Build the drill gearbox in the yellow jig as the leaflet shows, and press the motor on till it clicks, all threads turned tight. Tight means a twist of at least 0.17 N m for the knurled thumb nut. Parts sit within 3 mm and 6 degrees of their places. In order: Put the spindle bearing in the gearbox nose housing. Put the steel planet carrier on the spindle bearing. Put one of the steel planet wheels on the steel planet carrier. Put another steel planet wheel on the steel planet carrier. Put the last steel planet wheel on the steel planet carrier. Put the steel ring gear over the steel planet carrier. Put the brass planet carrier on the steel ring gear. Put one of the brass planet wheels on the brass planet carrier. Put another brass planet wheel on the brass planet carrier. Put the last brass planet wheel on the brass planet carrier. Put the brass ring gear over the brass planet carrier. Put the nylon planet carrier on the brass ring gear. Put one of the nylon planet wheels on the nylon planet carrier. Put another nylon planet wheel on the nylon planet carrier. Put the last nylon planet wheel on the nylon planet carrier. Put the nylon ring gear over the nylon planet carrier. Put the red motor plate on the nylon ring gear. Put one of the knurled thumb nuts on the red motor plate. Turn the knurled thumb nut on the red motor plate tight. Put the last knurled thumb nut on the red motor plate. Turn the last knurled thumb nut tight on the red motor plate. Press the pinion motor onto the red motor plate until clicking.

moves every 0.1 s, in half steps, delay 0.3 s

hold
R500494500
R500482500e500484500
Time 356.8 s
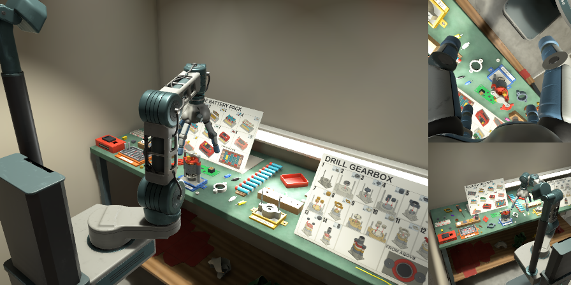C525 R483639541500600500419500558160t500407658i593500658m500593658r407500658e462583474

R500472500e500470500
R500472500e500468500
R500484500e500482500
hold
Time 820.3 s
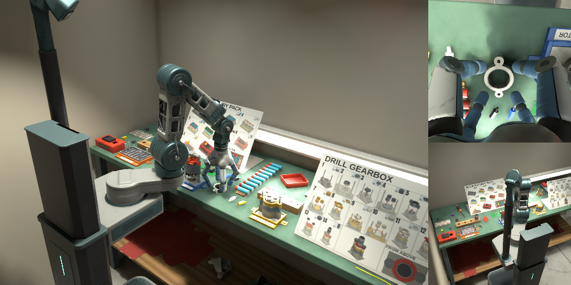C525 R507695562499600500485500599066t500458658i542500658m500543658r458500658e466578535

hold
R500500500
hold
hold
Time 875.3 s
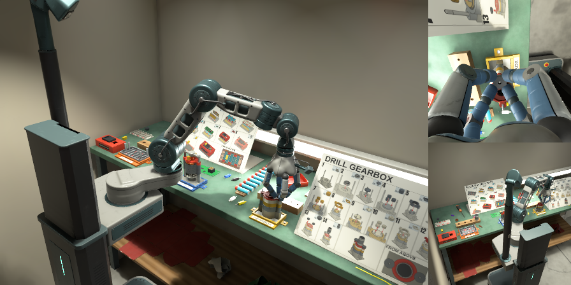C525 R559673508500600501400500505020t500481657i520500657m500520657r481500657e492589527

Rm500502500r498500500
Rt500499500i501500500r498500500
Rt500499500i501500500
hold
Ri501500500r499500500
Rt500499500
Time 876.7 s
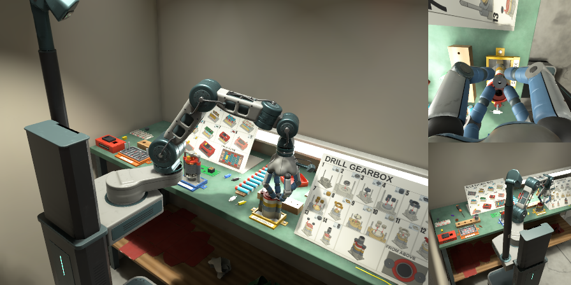C525 R559673508500600501403500476030t500475657i525500657m500524657r475500657e493589526

R500498500500384498500e498492484
R500500500500384500500
R500500498500384500500
R500500500500384500500
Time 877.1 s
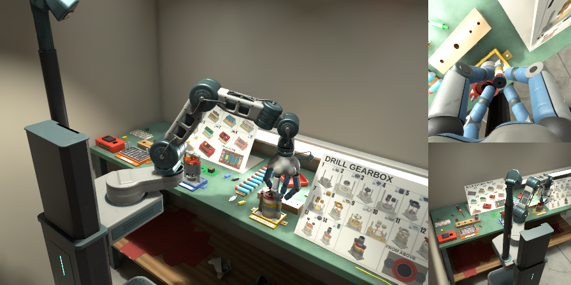C525 R559673508500600500453500412030t500475657i525500657m500524657r475500657e493588525

R500498500500384500500
R500500500500386500500
R500502500502386500500
R500500500502384500500
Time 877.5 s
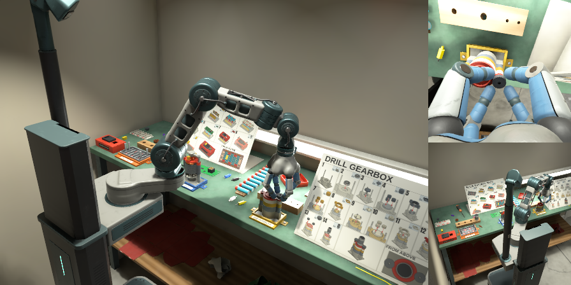C525 R560673508500600500535500406030t500475657i525500657m500524657r476500657e492586522

R500498500500384500500
R500500500500384500500
R500500500500384500500
R500500500500384500500
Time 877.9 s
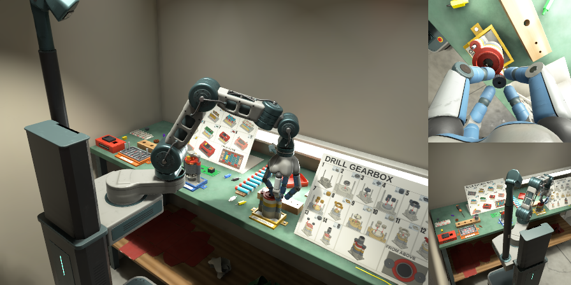C525 R560673507500600501593500463030t500475657i525500657m500524657r476500657e492586519

R500500500500384500500
R500500502500384500500
R500500500500386500500
R500500500500386500500
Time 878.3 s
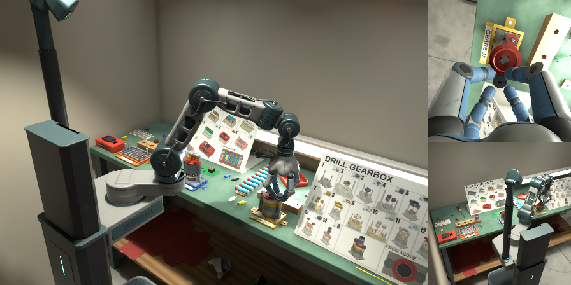C525 R560673507500600500590500544030t500475657i525500657m500524657r476500657e492586517

R498500500500384500500
R500500500500384500500t500504500i495500500m500495500r505500500
R500498500500384498500
R500500500500384498500t500504500i495500500m500495500r505500500
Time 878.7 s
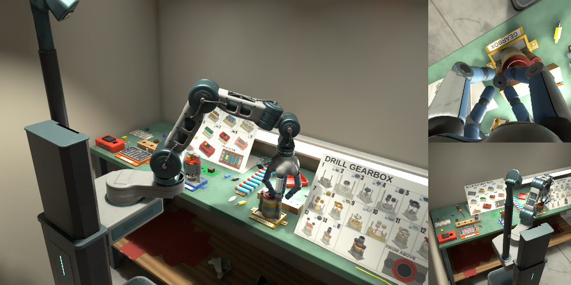C525 R560673508500600500528500596030t500475657i525500657m500524657r476500657e491585514

R500500500500384500500t500504500i499500500m500499500r505500500
R500500500500400500500t500504501r501500500
R500500500500478500500t500501499i495500498m500495498r504500498
R498500500500562500500t500504497i489500495m500489495r509500495
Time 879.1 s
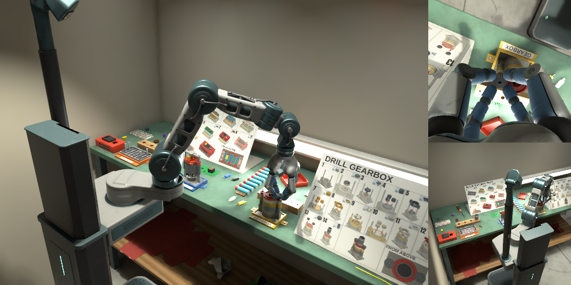C525 R560673508500600500447500585023t500479657i521500658m500521658r480500658e491585511

R500500500500606500500t500507495i485500493m500484492r514500493e502500504
R500500500500616500500t500508496
R500498498500616500500m500486493
R500498500500616500500
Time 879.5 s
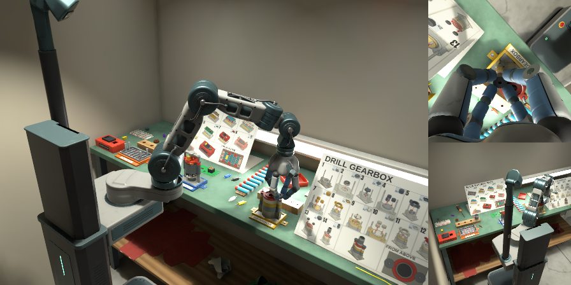C525 R560673508500600500431500572021t500480657i520500658m500520658r481500657e491586510

R500498500500616500500
R500498500500616500500
R500498500500616500500
R500498500500616500500
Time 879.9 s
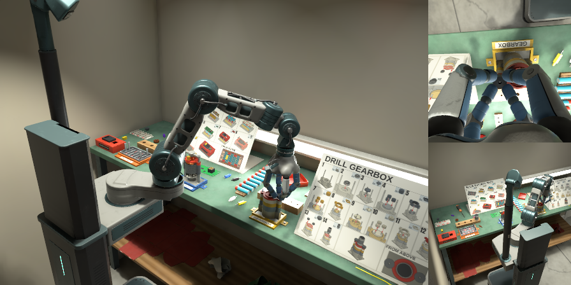C525 R560673508500600500507500600019t500481656i520500657m500519657r481500657e491585512

R500498500500616500500
R500498500500616500500
R500498500500616500500
R500498500500616500500
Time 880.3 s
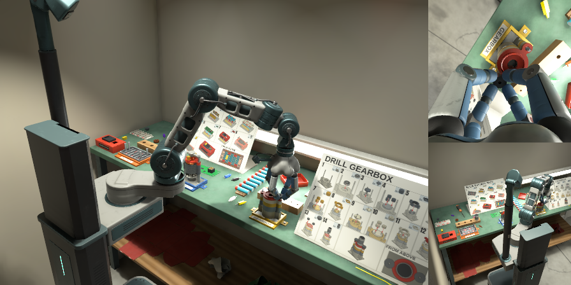C525 R559673507500600500579500561019t500481656i520500657m500519657r481500657e491585516

R500498500500616500500
R500498500500616500500
R500498500500616500500
R502498500500616500500
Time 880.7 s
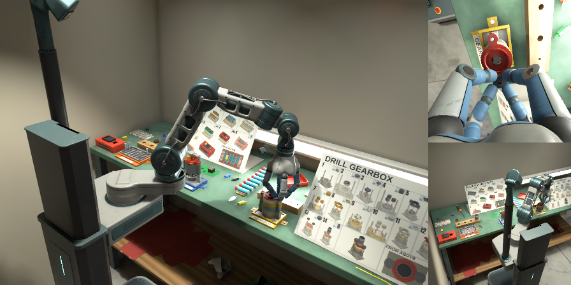C525 R559673507500600500598500482019t500481656i520500657m500519657r481500657e492586519

R502498500500616500500
R502498500500616500500
R500498500500616500500
R500498500500616500500
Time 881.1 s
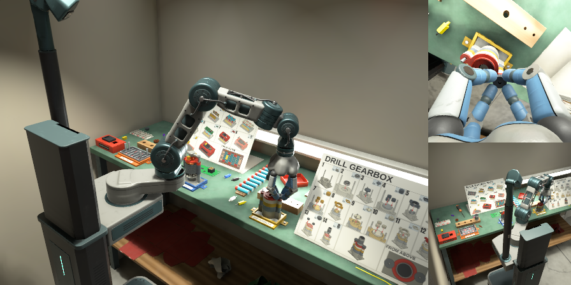C525 R559673508500600500552500415019t500481656i520500657m500519657r481500657e492586522

R500498500500614500500
R500498500498614500500
R500498500498616500500
R500498500500616500500
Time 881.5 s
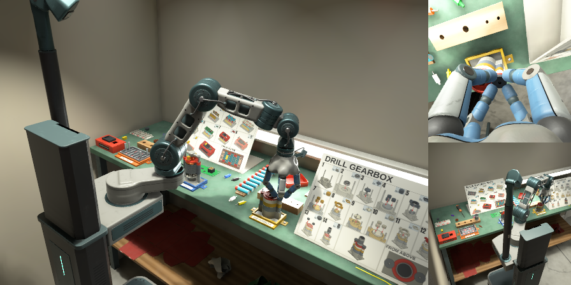C525 R559673508500600501472501404019t500481656i519500657m500519657r481500657e492587524

R500498498500616500500
R500498500500608500500t500505498i490500495m500489495r510500495
R500498500500570500500t500502499i496500498m500496498r504500498
R500498500500528500500t500499500i501500500m500501500r499500500
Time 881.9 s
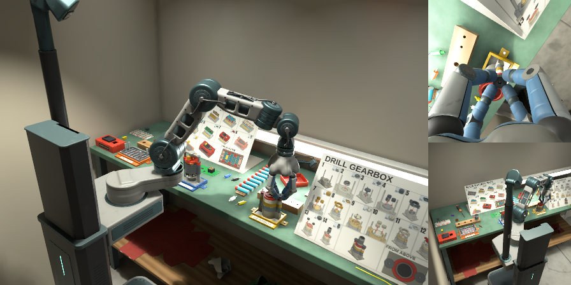C525 R559673508500600500410500456019t500481656i519500657m500519657r481500657e493588526

Rt500497500i503500500m500503500r497500500
Rt500497500i503500500m500503500r497500500
hold
Ri502500500m500502500r498500500
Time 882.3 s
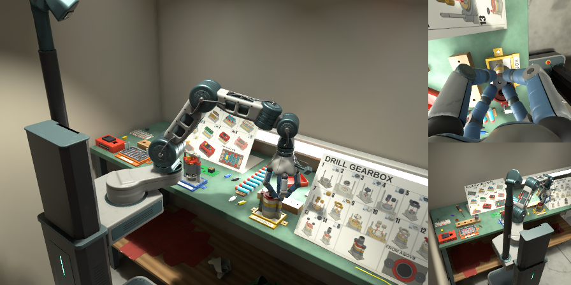C525 R560673508500600501400500507021t500480657i521500658m500520657r480500657e493589527

Rt500499500r498500500
hold
Rt500499501m500501500
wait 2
R500500500500454500500
R500500500500406500500
R500500498500386500500
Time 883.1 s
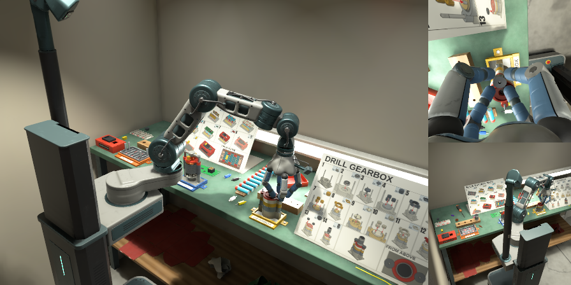C525 R560673508500600501400500507029t500476657i524500658m500524658r476500657e493589527

R500500500500384500500
R500500500500384500500
R500500500500384498500
R500500500500384498500e496490483
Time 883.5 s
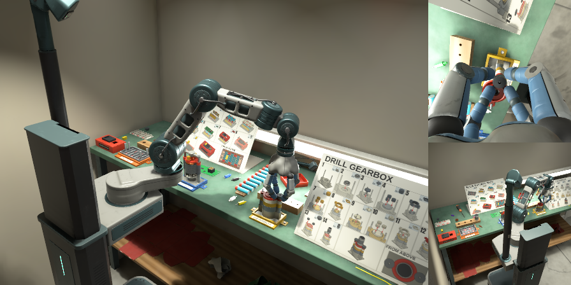C525 R560673508500600500410500456030t500476658i524500658m500525658r476500657e493589526

R500498500500384500500
R500500500500384500500
R500500500500384500500
R500500500500386500500
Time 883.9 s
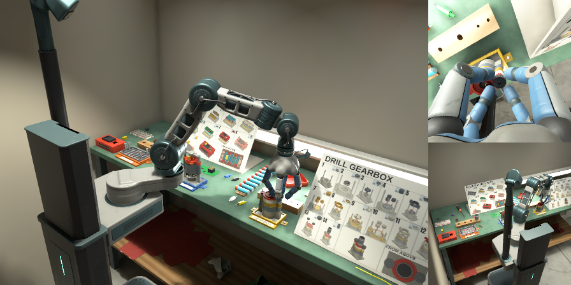C525 R560673508500600500473500404030t500476658i524500658m500525658r476500657e492587524

R500500500500386500500
R500500500500384500500
R500500500500384500500
R500500500500384500500
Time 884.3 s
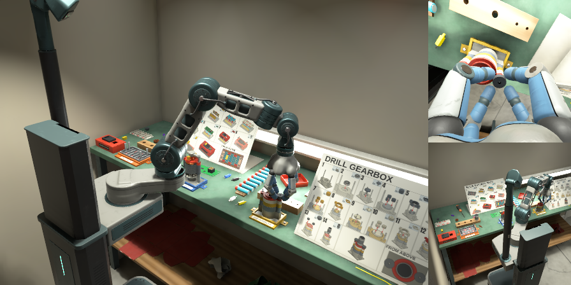C525 R560673508500600500553500415030t500476658i524500658m500525658r476500657e492586521

R500500500500384500500
R500500500500384500500
R500500500500384502500t500499500
R500500500500384500500
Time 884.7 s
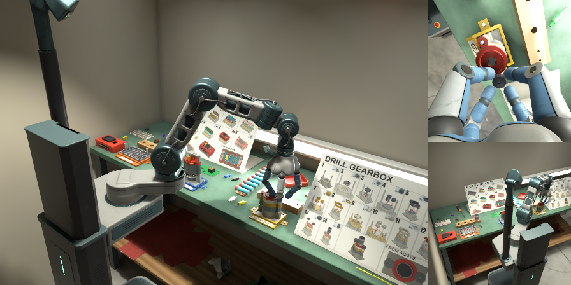C525 R560673508500600500599500483030t500476658i524500658m500525658r476500657e491586519

R500500500500384500500
R498498500500386500500
R500500500500386500500
R500500500500384500500
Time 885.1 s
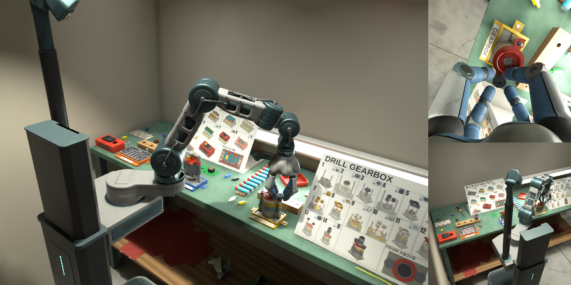C525 R560673508500600500578500562030t500475658i524500658m500525658r476500657e491585516

R500500500500384500500t500506500i495500500m500495500r505500500
R500500500500384500500
R500500500500384500500t500506500i495500500m500495500r505500500
R500500500500384500500m500495500r505500500
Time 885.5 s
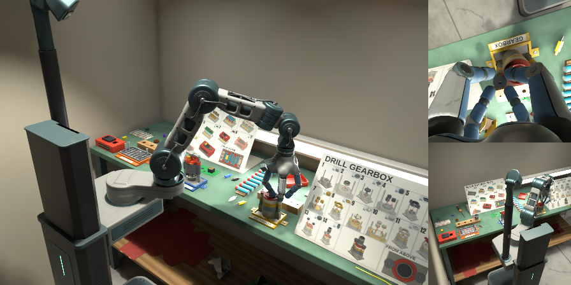C525 R560673507500600500507500600031t500475658i524500658m500525658r476500657e491585513

R500500500500400500500t500503498i496500498m500496498r504500498
R500500500500478500500t500506496i491500495m500491495r509500495
R500500500500562498500t500510495i486500493m500486493r513500493
R500500500500606498500i486500493m500486493r514500493
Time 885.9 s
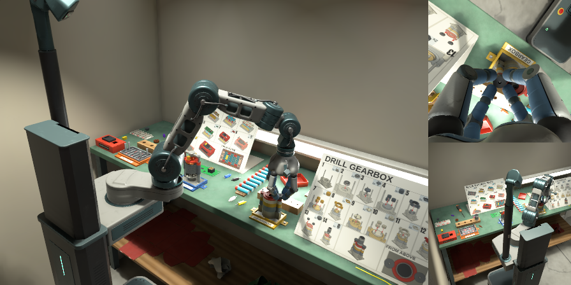C525 R560673508500600500430500572022t500480658i521500658m500521658r480500658e491586510

R500498500500616500500
R500498500500616500500
R500498500500616500500
R500498500500616500500e501500506
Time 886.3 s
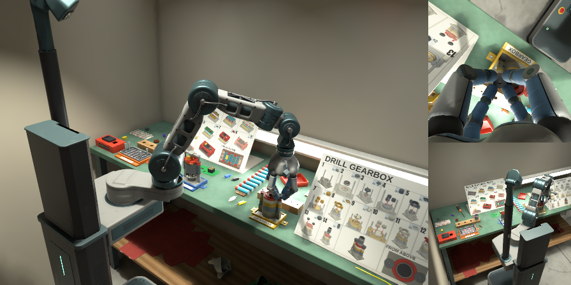C525 R560673507500600500447500585019t500481657i519500657m500520657r481500657e491585511

R500500500500616500500
R500498500500616500500
R500498500500616500500
R500500500500616500500
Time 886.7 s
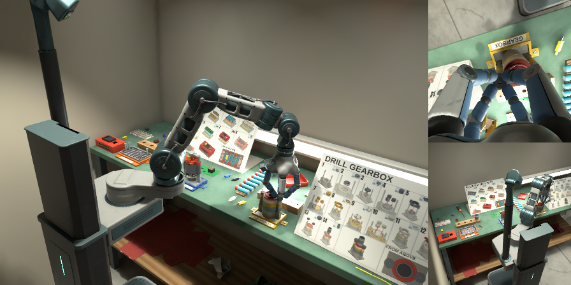C525 R559673507500600500528500596019t500481657i519500657m500520657r481500657e491585513

R500498500500616500500
R502498500500616500500
R502498500500616500500
R500498500500616500500
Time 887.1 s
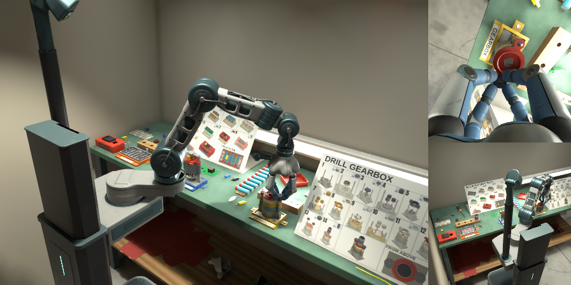C525 R559673507500600500590500544019t500481657i519500657m500520657r481500657e491585516

R500498500500616500500
R500498500500616500500
R500498500500616500500
R500498500500614500500
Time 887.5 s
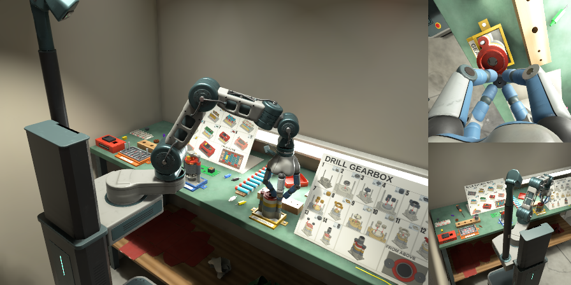C525 R559673508500600500593500462019t500481657i519500657m500519657r481500657e492586519

R500498500500614500500
R500498500500616500500
R500498500500616500500
R500498500498616500500
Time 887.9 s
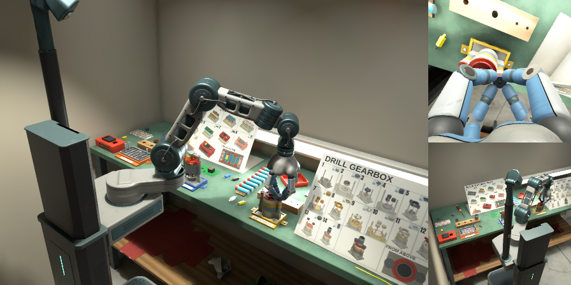C525 R559673508500600500534500406019t500481657i519500657m500519657r481500657e492587522

R500498500498616500500
R500498500500616500500
R500498500500616500500
R500498500500616500500
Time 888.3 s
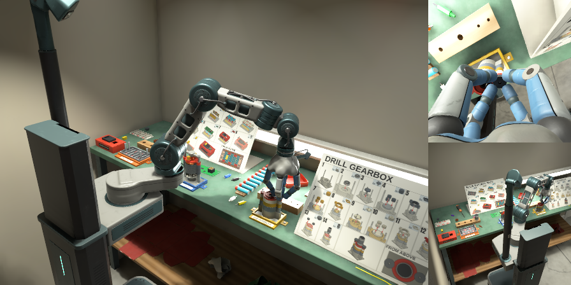C525 R559673508500600500453500412019t500481657i519500657m500519657r481500657e492588525

R500498500500608500500t500506497i490500495m500490495r510500495
R500498500500570500500t500502499i497500498m500496498r503500498
Rt500499500i501500500m500501500r499500500
Rt500497500i503500500m500503500r497500500
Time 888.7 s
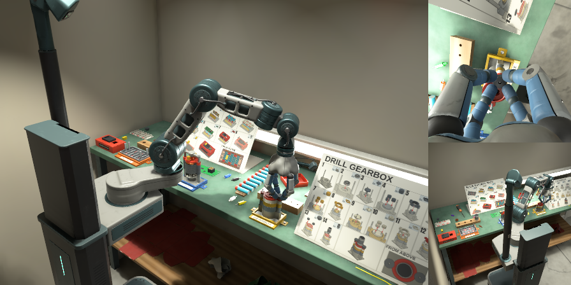C525 R560673508500600500403500476019t500481657i519500657m500519657r481500657e493589526

Rt500496500i504500500m500504500r496500500
hold
Ri502500500
Rt500499500
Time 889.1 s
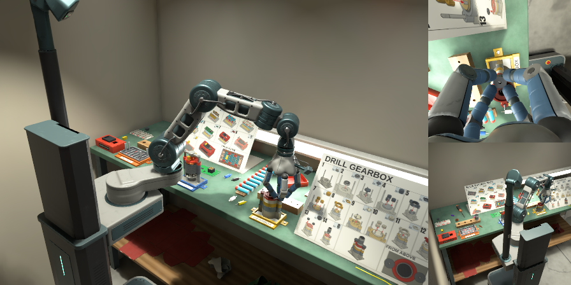C525 R560673508500600500400500507023t500480657i521500657m500522658r479500657e493589527

Rt500499500
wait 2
R500500500500456500500
R500500500500412500500
R500500500500392500500
R500500500500390500500
